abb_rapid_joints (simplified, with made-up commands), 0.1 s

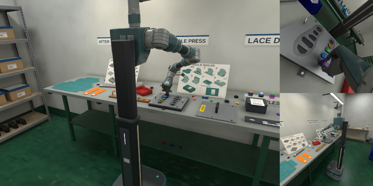R joints 65 27 -101 72 107 -84 -141, 432 -82 50, 0 14 -99, -100 -1 0, 6, tips 16 32 124, 15 62 125, 7 45 63, -10 43 56, -22 42 51. Torso joints 884. Base. Camera -922 -566 603, 81 46 -35, 48 -88 -4
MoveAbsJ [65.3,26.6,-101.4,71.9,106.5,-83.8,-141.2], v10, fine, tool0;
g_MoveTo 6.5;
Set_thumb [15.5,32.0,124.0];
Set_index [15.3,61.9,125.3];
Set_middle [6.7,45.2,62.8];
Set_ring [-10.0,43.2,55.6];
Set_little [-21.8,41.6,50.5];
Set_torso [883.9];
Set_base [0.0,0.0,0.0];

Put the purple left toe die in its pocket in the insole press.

MoveAbsJ [65.1,25.5,-101.7,70.9,106.0,-84.5,-142.8], v50, fine, tool0;
g_MoveTo 0.0;
Set_thumb [16.5,47.9,119.0];
Set_index [18.4,46.2,120.0];
Set_ring [-10.3,42.6,55.8];
Set_little [-21.4,41.6,50.5];
Set_base [0.1,0.1,0.0];
